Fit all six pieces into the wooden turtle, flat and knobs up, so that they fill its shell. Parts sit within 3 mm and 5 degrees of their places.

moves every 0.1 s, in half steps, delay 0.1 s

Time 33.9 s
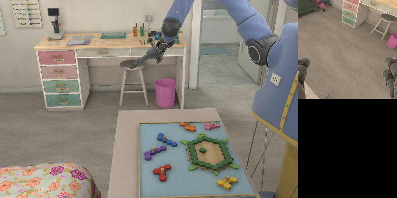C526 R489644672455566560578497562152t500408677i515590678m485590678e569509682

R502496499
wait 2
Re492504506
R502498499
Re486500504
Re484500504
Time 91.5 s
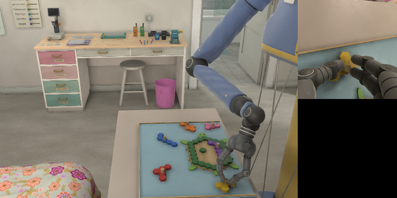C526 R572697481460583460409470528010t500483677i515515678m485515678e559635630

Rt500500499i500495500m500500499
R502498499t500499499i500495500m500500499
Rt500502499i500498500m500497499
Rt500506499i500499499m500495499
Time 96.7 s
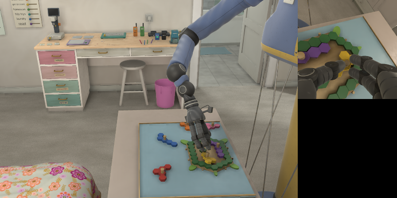C526 R557686524527576441444462426016t500480676i515518678m485518678e556608681

R515484492491546510500
R517498491490550512500
R517504491490552512500
R516508488492552512500
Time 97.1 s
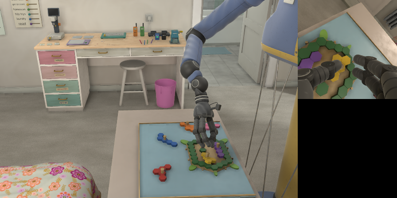C526 R559684522502574432427455449023t500477676i515522678m485522678e571613690

R514512489494546513500e594544520
R512514493497536511500
R509512497498524508500
hold
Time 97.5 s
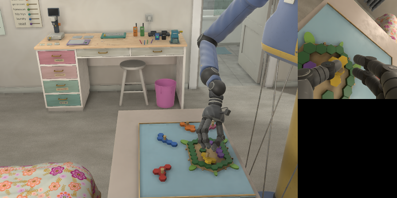C526 R561686520477571433419448474023t500477676i515522678m485522678e587621691

R502504499499506504500
R501502498499502502500
R502500499
hold
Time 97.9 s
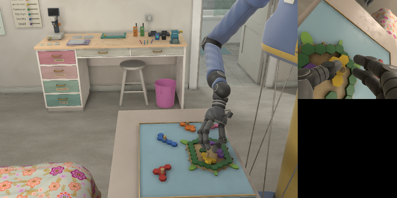C526 R561687520474570434419447475023t500477676i515522678m485522678e589622691

hold
R501504498
R499512498
R499518498
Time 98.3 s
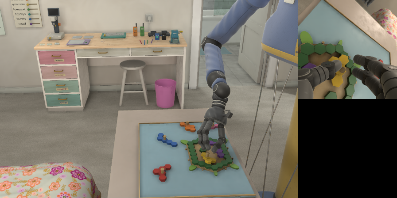C526 R561689520474570434419447475023t500477676i515522678m485522678e589623691

R500520500t500503500i500496500m500495500
R500518500t500504500i500495500
R502514499t500504500i500495500m500494500
R502510499t500504500i500495500m500494500
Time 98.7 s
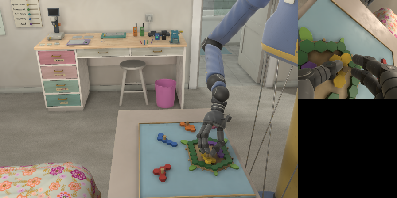C526 R560693520474570434419447475015t500480676i515518678m485517678e590624690

R502506499t500504500i500495500m500494500
R502502499t500504500i500495500m500494499
R502500499t500499500i500495500m500499499
Ri500495500
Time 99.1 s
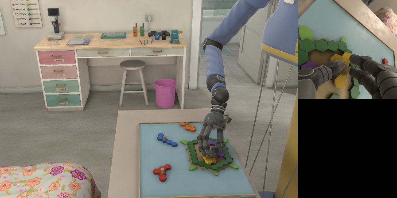C526 R560694520474570434419447475008t500483676i515512678m485514679e591624690

R502500499i500495500
Rt500502500i500499499m500496499
Rt500505499i500499499m500494499
Rt500506498i500499498m500493498
Ri500498499
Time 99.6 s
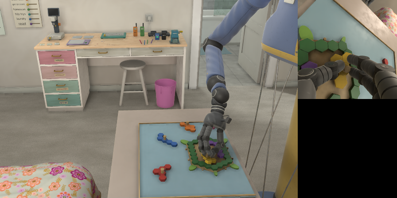C526 R560694520474570434419447475005t500484676i515508677m485514679e591624690

hold
R500490500503502497500t500504499m500493497
R499482502504502493500
R495480503511502484500
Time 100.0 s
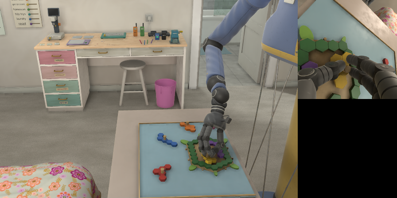C526 R560693520475571435418449476003t500484676i515507676m485514679e589624690

R492484506517504478500
R488490505520506477500
R490496505516504482500
R495496503510502488500
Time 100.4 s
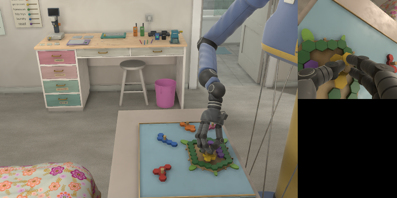C526 R559691521483580443411463474003t500484676i515506676m485514678e578622684

hold
hold
hold
R502502499501500496500
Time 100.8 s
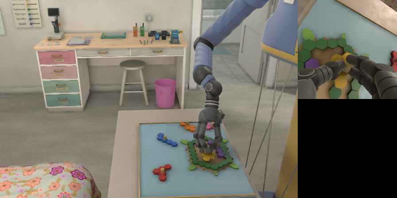C526 R558691522486582445409467474003t500484676i515506676m485514678e576622683

R501506498502500492500
R499506498502500492500
R501504496
R502504499
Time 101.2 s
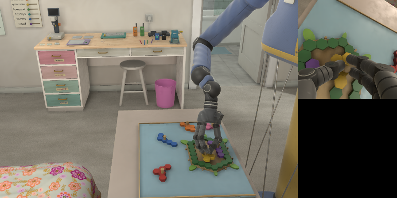C526 R558692522490583446408471474003t500484676i515506676m485514678e574622681

R504508499
R502508501
R501508498
R501506498e495496503
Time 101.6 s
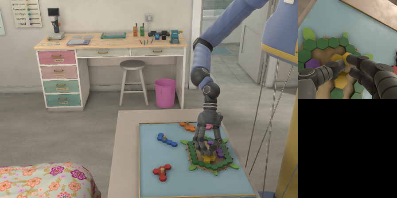C526 R558694522490583446408471473003t500484676i515506676m485514678e575623681

R502506499
hold
hold
hold
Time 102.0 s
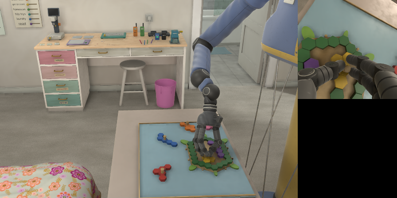C526 R558695522490583446408471473003t500484676i515506676m485514678e574622681

R501498498500504500500t500502499m500497499
R501496498500508500500t500501500m500499500
R502496499500510500500t500498500i500502500m500501500
R502494499500510500500t500497500i500503500m500503500
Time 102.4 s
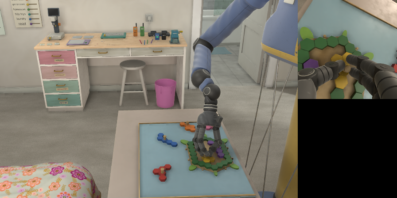C526 R558695522488583446407472478005t500484676i515507676m485515679e576623681

R502492499502508501500t500496500i500505500m500504499
R502492499t500493500i500511501m500507499
Rt500496500i500511501
Ri500509501
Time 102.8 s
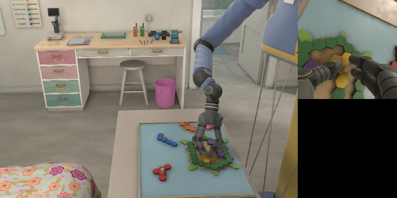C526 R558694522486584447406472481020t500477676i515518677m485521678e576624680

Ri500505501m500501500
hold
R502496499
R502486499
R499474502i500501500
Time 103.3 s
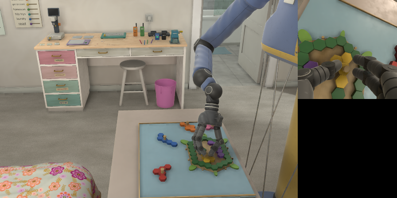C526 R558693522486584447406472481022t500477676i515521678m485522678e576624680

R486462512500498500500
R471458527500494500500
R446466547500492500500
R429480562500488500500
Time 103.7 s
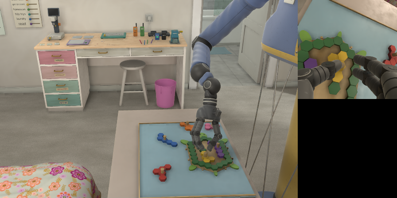C526 R554686526487584447407471478022t500477676i515522678m485522678e571617685

R418490573500486500500e472424560
R415496575500486500500e477426558
R415502575500488500500e483432551
R415506575501488502500
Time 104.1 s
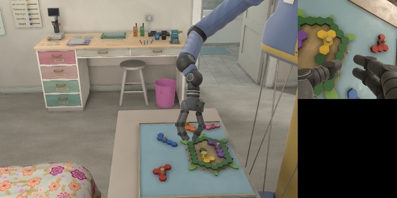C526 R534685543492583445409471469022t500477676i515522678m485522678e566603696

R415510575501486502500
R423516569500488500500
R438518554500490500500
R458516537
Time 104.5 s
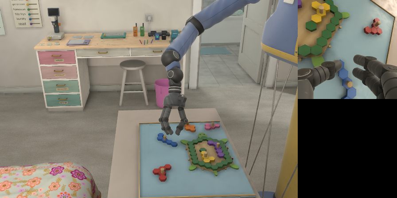C526 R520688556496584445412471462022t500477676i515522678m485522678e565594702

R480510517501496502500
R494504505
R502500501500500500500
hold
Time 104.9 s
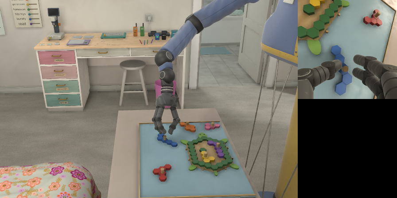C526 R515690560497584445414470459022t500477676i515522678m485522678e564594702

hold
hold
R501504496
R499510496
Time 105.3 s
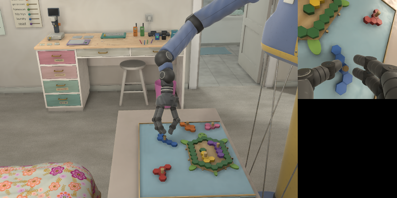C526 R515691560497584445413471460022t500477676i515522678m485522678e565594702

R499518496
R499520498t500504500i500496500m500496500
R501518498i500495500
R501512498t500504500m500495500
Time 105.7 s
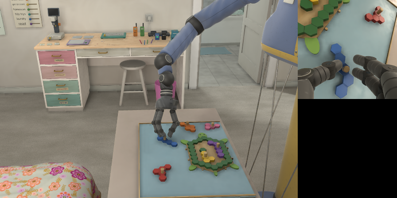C526 R515696559497583445413471460016t500480676i515518678m485519678e565596701

R502506499t500504500i500495500m500495500
R502504499t500504500i500495500m500495500
R502502501t500504500i500495500m500495500
Rt500499500i500495500m500499500
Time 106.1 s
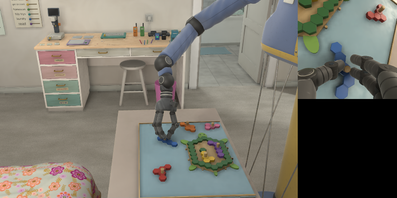C526 R515697560497584445413471460008t500484677i515513678m485515679e565597700

Rt500499500i500495500m500501500
R502498499i500495500
Rt500502499i500500499m500498499
Rt500505499i500499499m500495499
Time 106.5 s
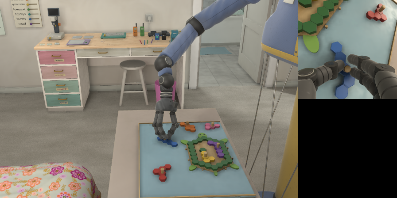C526 R515697560497584445413471460007t500483676i515509678m485516678e565597700

Rt500507498i500498499m500493498
hold
R502494499i500498499
R502476499
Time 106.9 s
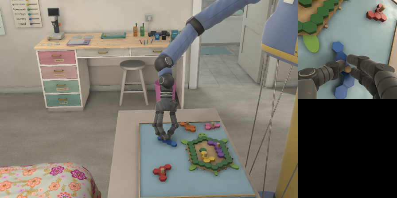C526 R515697559497584445413471460003t500485676i515507677m485515678e565597700

R506456495500502500500m500493498
R519434487502510501500
R535424475502520501500e501480517
R559438457500534500500e514504508
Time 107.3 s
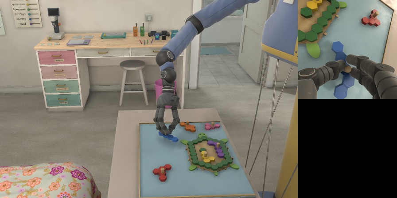C526 R519683556491584446410471469003t500485676i515506676m485515679e565593703

R577464444499546502500e527534493
R593486434499554502500
R593496432499556502500
R594504430500558500500
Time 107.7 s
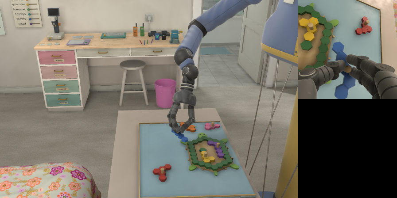C526 R536681543472584453405470505002t500486676i515506676m485514679e572605698

R588512435500556500500
R572520448502544501500e560584447
R553524462501530502500e540552464
R537526474501522502500e503520476
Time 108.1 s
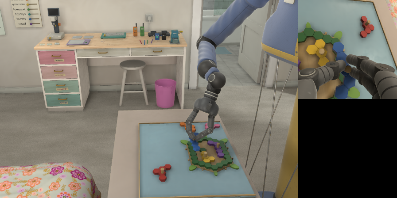C526 R549685533460584464410470532002t500486676i515506676m485514679e582623686

R525532485500514500500e483502487
R512532493500508500500e479492494
R505522497e487492500
R504512499499500502500e497496503
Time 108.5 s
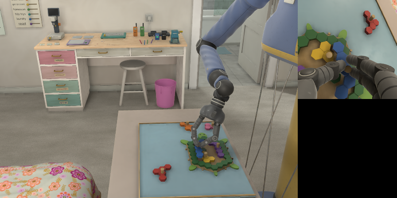C526 R551691532458584466412470536002t500486676i515506676m485514679e579624683

Re500496506
hold
hold
hold
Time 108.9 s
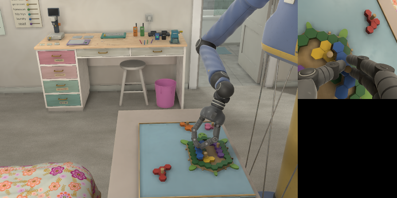C526 R551691532457584466412470536002t500486676i515506676m485514679e579624683

R501498496497498497500
R501500496495496494500
R502502499496496493500
R502502501495496494500
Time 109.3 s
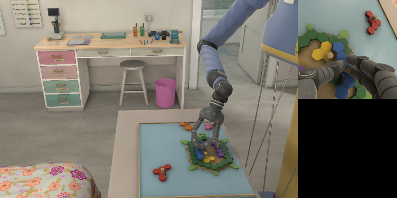C526 R551691531461584463410474535002t500486676i515506676m485514679e582625684

R502504501
R502506501499498498500
R502508499
R502508499
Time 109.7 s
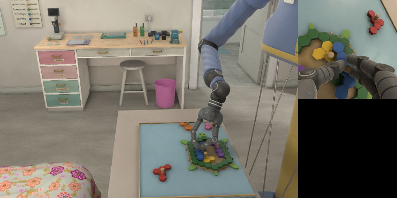C526 R551693531463584461409476534002t500486676i515506676m485514679e583624685

R502508499
R501508498
R501508498t500502499
R502504499t500501500i500501501m500495498
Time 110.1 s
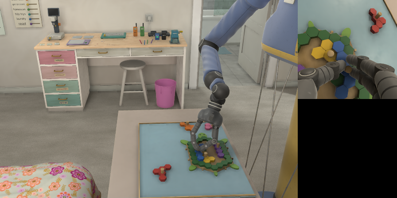C526 R551695531463584461409476534002t500486676i515506676m485514679e584625685

R502502499i500502501
Rt500501500
hold
hold
R502498499500504500500m500498499
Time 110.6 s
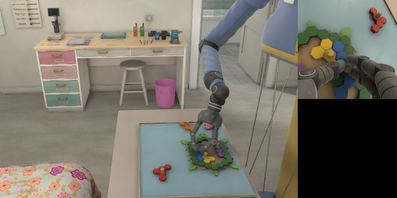C526 R551695531463584461409476534003t500485676i515508677m485514678e584625685

R502498499500508500500t500501500m500499500
R503496497500510500500t500498500i500501500m500501500
R503494497500510500500t500497500i500503500m500503500
R503492497t500495500i500505500m500504500
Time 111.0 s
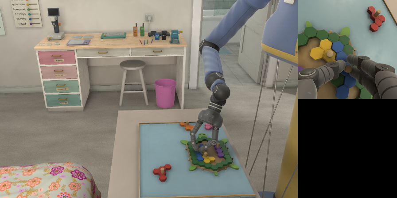C526 R551695531462584463411477539005t500484676i515508677m485515679e585626684

R502492499501504502500t500492500i500511501m500507500
Rt500495500i500510501
R502496499t500497500i500508500m500503499
Ri500504500
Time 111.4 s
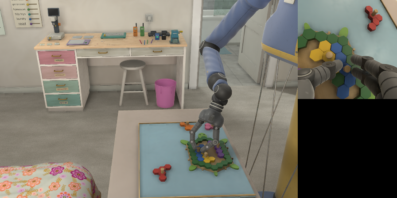C526 R551694531460584464412476541021t500477677i515519678m485522679e585627683

hold
R502496499
R501486498
R499476496500502500500
